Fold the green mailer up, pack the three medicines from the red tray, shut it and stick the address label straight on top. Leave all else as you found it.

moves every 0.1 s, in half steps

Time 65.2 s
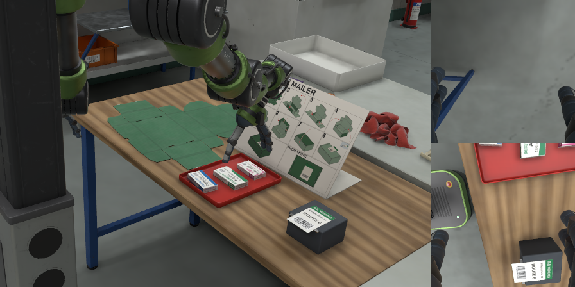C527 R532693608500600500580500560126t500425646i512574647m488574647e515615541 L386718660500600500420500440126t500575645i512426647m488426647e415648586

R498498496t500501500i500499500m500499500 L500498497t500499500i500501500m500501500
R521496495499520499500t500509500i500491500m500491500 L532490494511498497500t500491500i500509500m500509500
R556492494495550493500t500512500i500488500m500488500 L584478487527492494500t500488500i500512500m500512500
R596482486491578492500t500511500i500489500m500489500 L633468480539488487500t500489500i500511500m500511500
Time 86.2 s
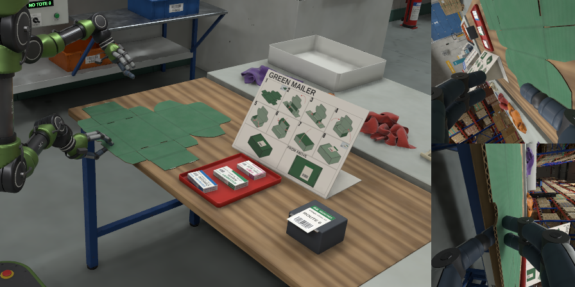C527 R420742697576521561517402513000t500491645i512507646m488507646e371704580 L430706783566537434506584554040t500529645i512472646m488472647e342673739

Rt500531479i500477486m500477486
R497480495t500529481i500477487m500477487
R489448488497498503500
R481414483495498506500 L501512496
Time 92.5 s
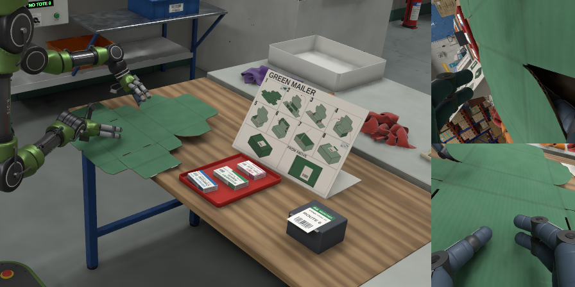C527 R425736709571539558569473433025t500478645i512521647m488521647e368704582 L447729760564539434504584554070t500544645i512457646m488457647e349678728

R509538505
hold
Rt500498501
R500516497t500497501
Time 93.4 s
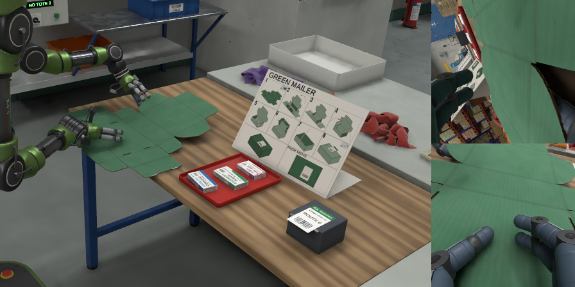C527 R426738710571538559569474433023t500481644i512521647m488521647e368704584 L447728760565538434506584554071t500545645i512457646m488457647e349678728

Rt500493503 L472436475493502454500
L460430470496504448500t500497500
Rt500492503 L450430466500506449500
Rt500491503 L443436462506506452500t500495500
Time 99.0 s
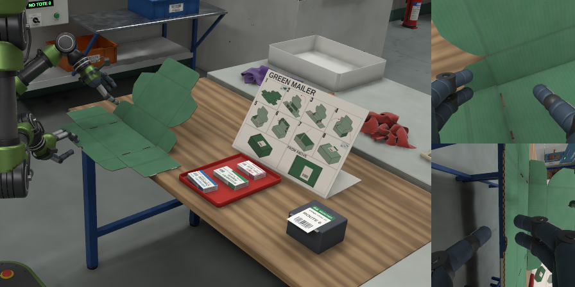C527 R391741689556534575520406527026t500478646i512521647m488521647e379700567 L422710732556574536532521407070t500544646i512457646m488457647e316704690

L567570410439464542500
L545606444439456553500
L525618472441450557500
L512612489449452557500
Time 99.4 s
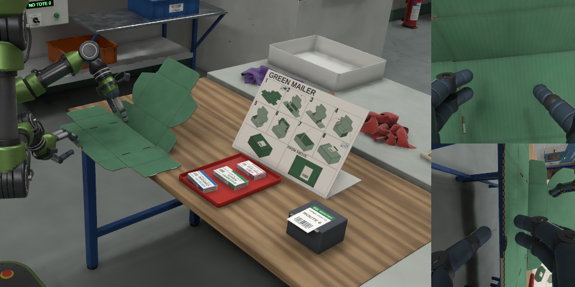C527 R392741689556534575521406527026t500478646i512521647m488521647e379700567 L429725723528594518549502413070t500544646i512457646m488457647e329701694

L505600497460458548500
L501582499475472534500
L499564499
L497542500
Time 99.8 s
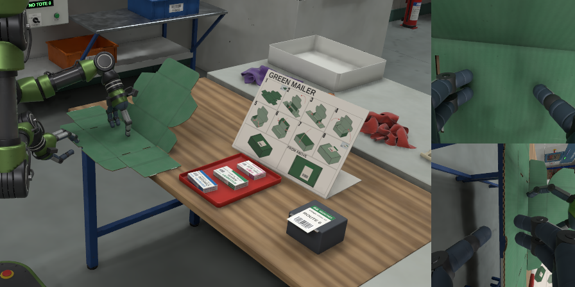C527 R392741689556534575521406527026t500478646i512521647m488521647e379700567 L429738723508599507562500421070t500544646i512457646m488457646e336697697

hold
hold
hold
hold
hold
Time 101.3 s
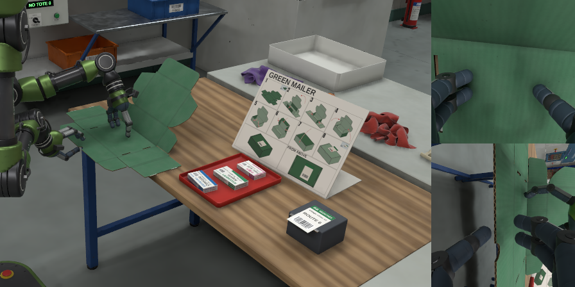C527 R397740694556535575521406528026t500478646i512521647m488521647e376702571 L429738723507599507562501422070t500544646i512457646m488457646e337697698

R533430529485500511500
R533416527482500514500
R540414533491500508500
R550420540503500497500t500505499
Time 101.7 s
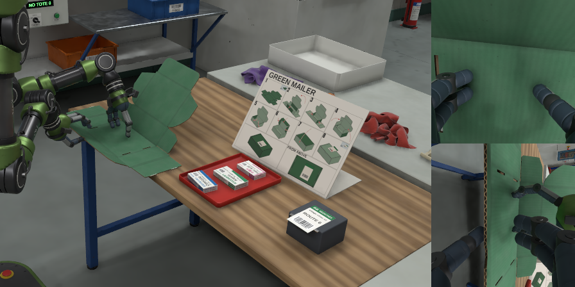C527 R401728698553544572527410535031t500473646i512521647m488521647e373704579 L429738723507599507562501422070t500544646i512457646m488457647e337697698

R562440548519500485500t500507499
R572464554534500474500t500508498
R578496557545500465500t500508498
R575518554552500460500t500509498
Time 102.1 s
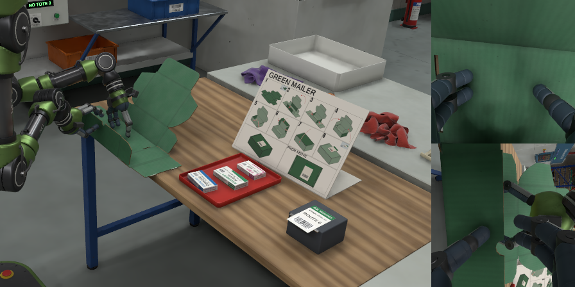C527 R412723706558525578515403520026t500478645i512521647m488521647e371704582 L429738723507599507562501422070t500544646i512457646m488457647e337697698

R554524538539500468500
R529518521526500480500 Lt500500499
hold
Rt500498501
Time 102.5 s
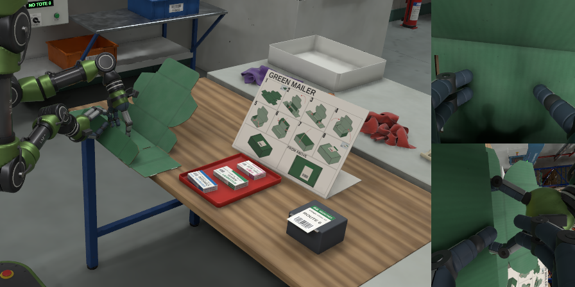C527 R417725710559507580505400506019t500484644i512521647m488521647e371704581 L429738723507599508562502422070t500544645i512457646m488457647e337697697

Rt500496502 Lt500499500m500500502
Rt500495502
Rt500494502
R487494491488500508500t500493502
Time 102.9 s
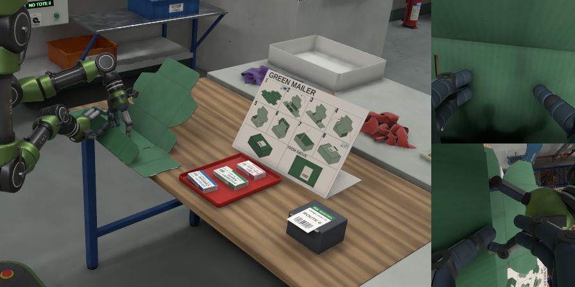C527 R417725710560507580504400505021t500483644i512521647m488521647e371704581 L429738723506599508562502422070t500544645i512457646m488457647e337697697

R463478475467500524500t500492502
R435476455452500535500
R416490444448498540500t500494501 Lt500499501
R409510424457498534500t500495501
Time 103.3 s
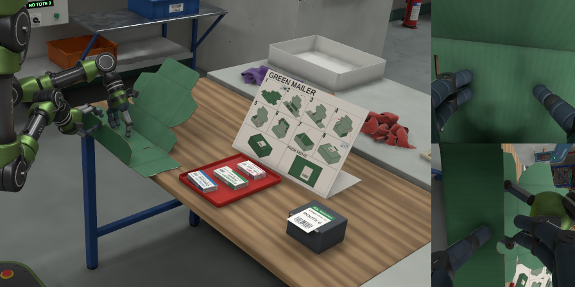C527 R408723703556533576520406526028t500476646i512521647m488521647e372704582 L429738723507599508562502422070t500544645i512457646m488457647e337697697

R414522404470500524500t500497500 Lm500500501
R431524388483510528500t500501500
R457518381497526543500t500503499
R487512392505542561500
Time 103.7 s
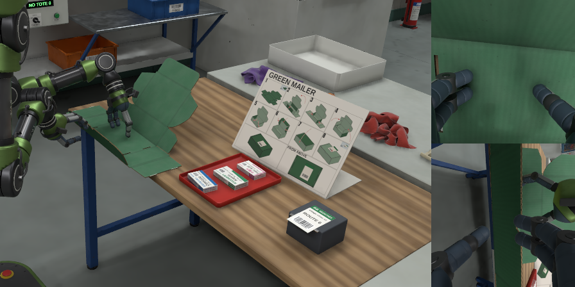C527 R399727687554549569537413533028t500476646i512521647m488521647e373702572 L429738723507599507562501422070t500544646i512457646m488457647e337697697

R509508412508554572500t500502499
R525508431510560579500
R534508444510562582500t500501500
R537508450512562583500
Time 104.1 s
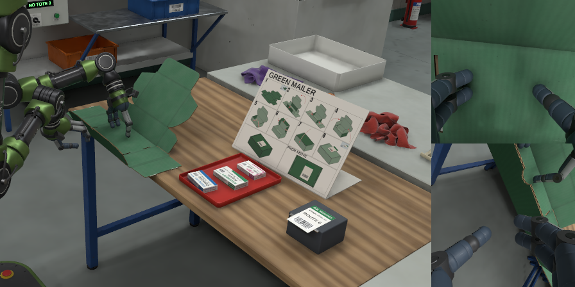C527 R402729675549568555576436511026t500477645i512521647m488521647e365700566 L429738723507599507562501422070t500544646i512457646m488457647e337697698

R540506452512562583500
R540506452512562583500
R541508454512564583500
R541508454507564582500 Lt500500499
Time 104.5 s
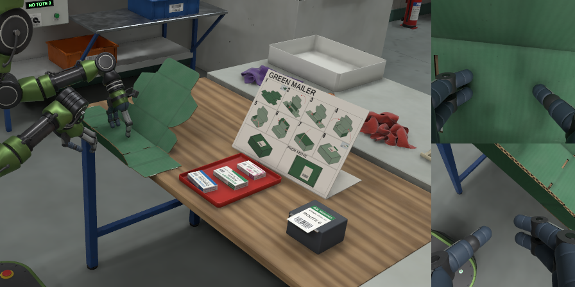C527 R408731668532583545595475480026t500478645i512521647m488521647e355701573 L429738723507599507562501422070t500544646i512457646m488457647e337697698

R541508454502566579500
R541508454493564580500
R541508454487562580500
R543510455492558581500 Lt500500501
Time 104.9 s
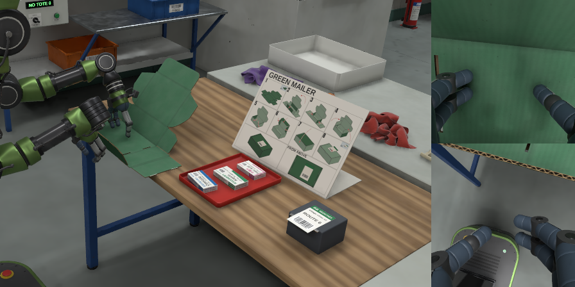C527 R414732661508593535585512449026t500478645i512521647m488521647e355703584 L429738723507599508562502422070t500544645i512457646m488457646e337697697

R544512456506558580500
R556520470518556570500
R573532493526554555500
R574534510523542537500
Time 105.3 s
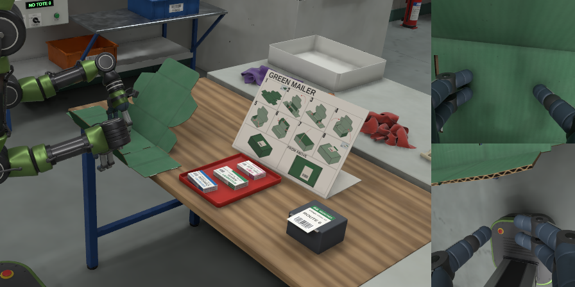C527 R422735657485589543557544430026t500478645i512521647m488521647e359704592 L429738723507599507562501422070t500544646i512457646m488457646e337697698

R555526514515528519500
hold
hold
hold
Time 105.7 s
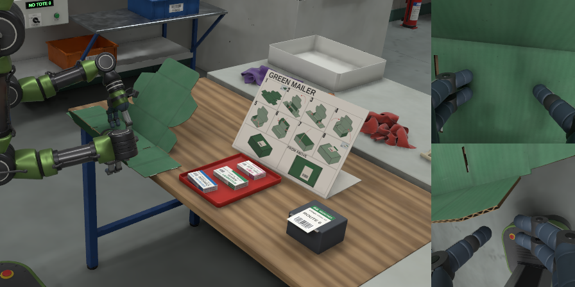C527 R428738659484586549548550428026t500478645i512521647m488521647e363705594 L429738723507599507562501422070t500544646i512457646m488457646e337697698

hold
R500500500
R513494506t500505500i500495500m500494500
R538486518 Lm500501502
R561478531t500505500i500495500m500494500
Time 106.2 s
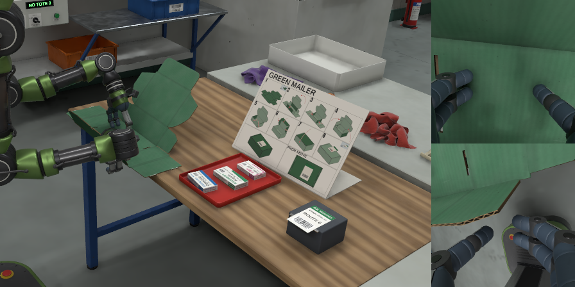C527 R429737659484586549548550428019t500481645i512518647m488517647e364705595 L429738723507599507562501422070t500544646i512457646m488457646e337697698

R577472542t500505500i500495500m500494500
R575468557t500505500i500495500m500494500
R562468572t500505500i500495500m500494500
R539470586t500505500i500495500m500494500
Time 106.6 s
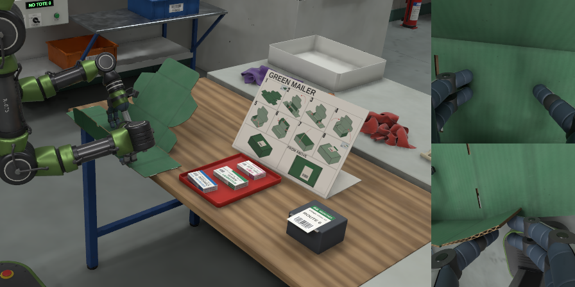C527 R439734665484586549548550428009t500486645i512513647m488512647e377705599 L429738723507599507562502422070t500544646i512457646m488457647e337697698

R511476596t500505500i500495500m500494500
R481482596t500504501i500495500m500495500
R452492589t500503501i500495500
R444500568t500505498i500495498m500494497
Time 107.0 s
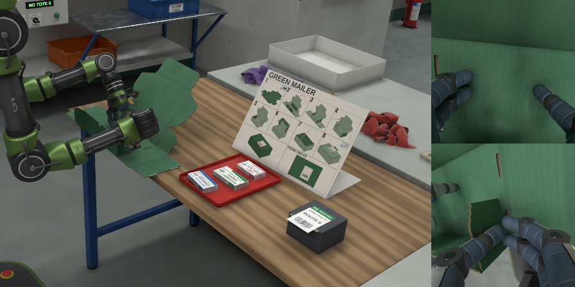C527 R440730681484586549548550428000t500494645i512507647m488505647e382705602 L429738723507600507562502422070t500544646i512457646m488457647e337697697

R455502541t500517490i500485493m500485492
Rt500523486i500481490m500480489
R491500508t500523485i500481490m500480489
Ri500482490m500480489
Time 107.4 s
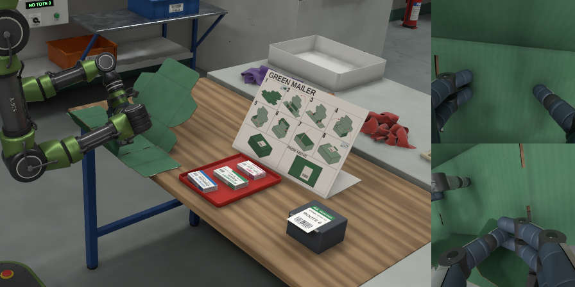C527 R435730686484586549548550428000t500500642i512502645m488502645e379705601 L429738723507599507562502422070t500544646i512457646m488457647e337697697

Rt500521486i500482490
Ri500482490m500481489 Lm500500501
Rt500521485i500481489m500480488
R505500497
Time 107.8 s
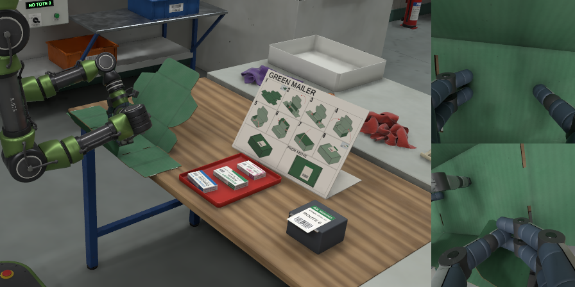C527 R434730686484586549548550428000t500501642i512501645m488501645e379705601 L429738723507599507562502422070t500544646i512457646m488457647e337697697

R539496481498498509500t500517489i500485492m500484491
R580494462497498516500t500510494i500491495m500490495
R616492448500500521500t500505497i500496498m500495497
R634494440506504524500t500499500i500501500m500499500
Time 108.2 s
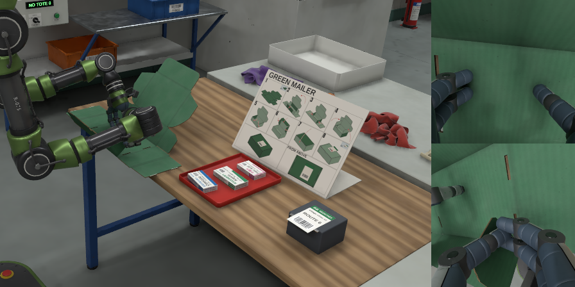C527 R443730682479585548545552428000t500500642i512502645m488501645e387704604 L429738723507599507562501422070t500544646i512457646m488457646e337697697

R640496440518510524500t500495502i500503501m500502501
R640500446528518523500i500503501m500502501
R640504470533524514500t500496501
R638508502533528502500m500502500
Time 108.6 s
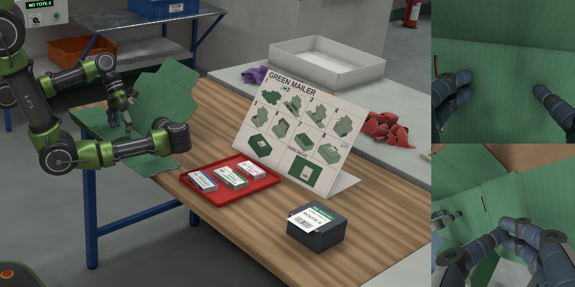C527 R464730675472576559533565432000t500498642i512504645m488502646e403700606 L429738723507600507562501422070t500544646i512457646m488457646e337697697

R632512538528528493500i500502501
R625514564522528485500
R612516584517528481500m500502501 Lm500501501
R592516598516528479500t500496501i500502501
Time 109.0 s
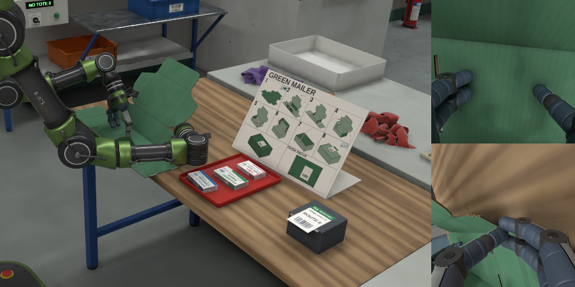C527 R484731682484567572527573437000t500497642i512504646m488503645e415695609 L429738723507599507562501422070t500544646i512457646m488457646e337697697

R541518610510522482500
R488518610507512490500m500502501
R445516580499496501500
R427510537492480515500
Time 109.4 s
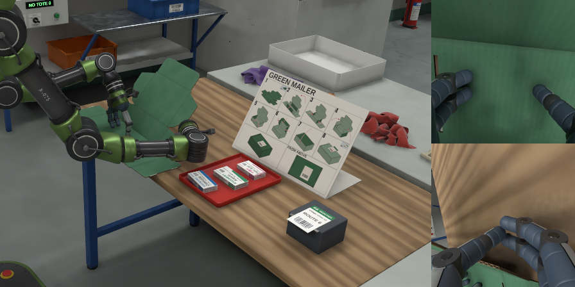C527 R488734698494565576526574439000t500494643i512505646m488504646e416693614 L429738723507600507562501422070t500544646i512457646m488457646e337697697

R424502491489470525500t500504498i500496498m500497498
R427492462483466528500t500516491i500487493m500487493 Lt500500499
R423478458476474518500t500519488i500484491m500485491
R413468468468484503500t500512494i500490495m500490495
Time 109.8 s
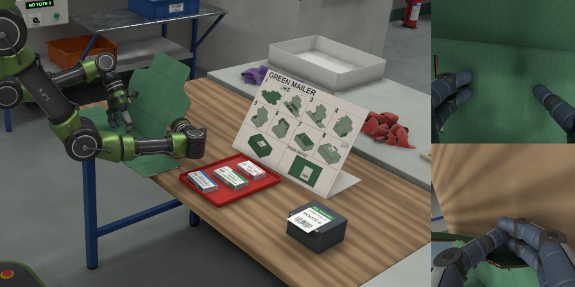C527 R476733695475568569527573437000t500499640i512502644m488502645e415694614 L429738723507600507562502422070t500544645i512457646m488457646e337697697

R405466495464492492500t500503499i500496499m500497499
R405470522467498489500t500504499i500495498m500495498 Lt500501501m500502502
R414484551475500491500t500513493i500488494m500487494
R430498566t500510495i500490495m500490495
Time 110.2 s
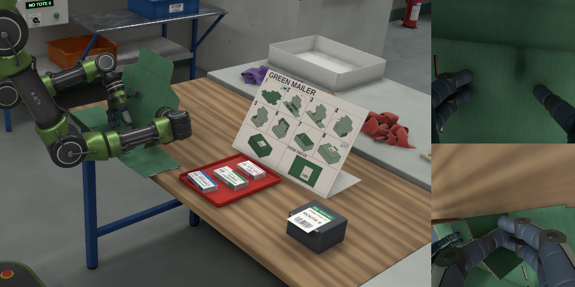C527 R463729695477580555532560426000t500499640i512503645m488502645e404699613 L429738723507599508562502422070t500544645i512457646m488457646e337697697

R454504558t500510495i500490495m500489495
Rt500513493i500487493m500487493
Rt500511495i500489494m500487494 Lt500500501
Rt500507498i500492497m500490496
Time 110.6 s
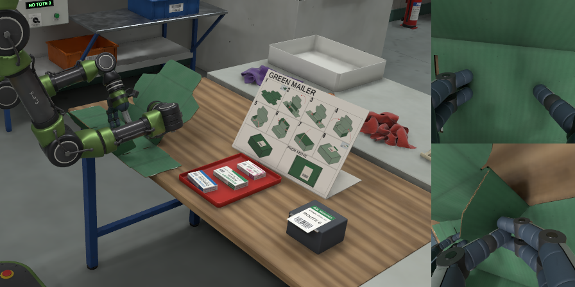C527 R457730702477582553532557425000t500500641i512502645m488501645e402700615 L429738723507599507562502422070t500544645i512457646m488457646e337697697

Rt500508497i500492496m500491496
Rt500506497i500493497m500492496
Rt500501500i500498499m500497498
R520498478500498497500t500495501i500503500m500502500
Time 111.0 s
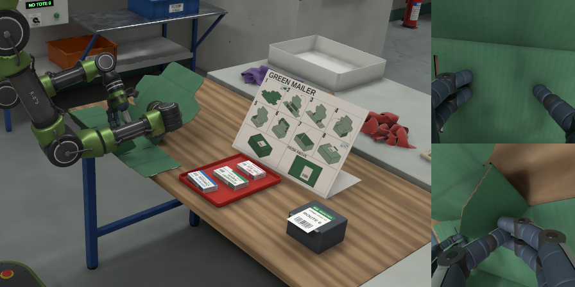C527 R457730702477582553532557425000t500499642i512503645m488502646e401700615 L429738723507599507562501422070t500544646i512457646m488457647e337697697

R553494438500494494500t500477505i500520503m500520503
R570486401495488479500t500465504i500530503m500537502
R564476378483476456500t500463503i500533502m500533501
R540472375471468436500t500465498i500528499m500528498
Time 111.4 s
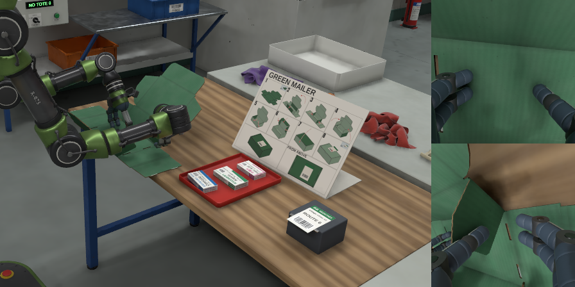C527 R465729691482584550541553426043t500469646i512528649m488531649e405699613 L429738723507600507562501422070t500544646i512457646m488457647e337697697

R517470379463462421500t500482498i500517498m500515498
R498472388459460417500t500493499m500508499 Lt500501499
R482476400457460413500t500501500i500503499
R467482411457458413500t500503501m500500499
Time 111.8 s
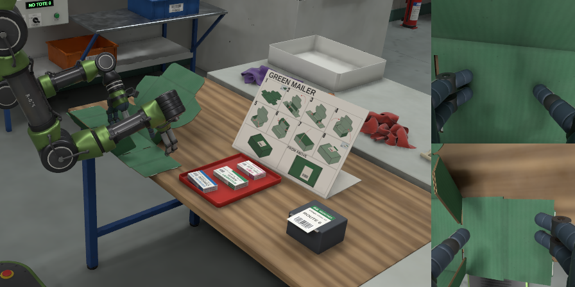C527 R468725673512594533570516430075t500452645i512545647m488545647e399701609 L429738723507599507562502422070t500544645i512457646m488457646e337697697

R455488422458458412500
R446492428460458413500
R441496434458458414500
R440498435458458414500 Lt500500501
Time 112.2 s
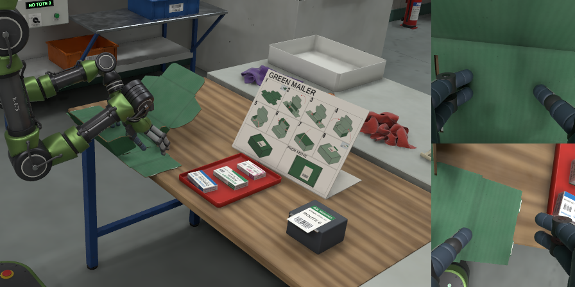C527 R462724661549585521579468449073t500454646i512545647m488544646e380705601 L429738723506599508562502422070t500544645i512457646m488457647e337697697

R440500435458456414500
R440514438460458416500
R442536445461458417500
R457558467469466432500
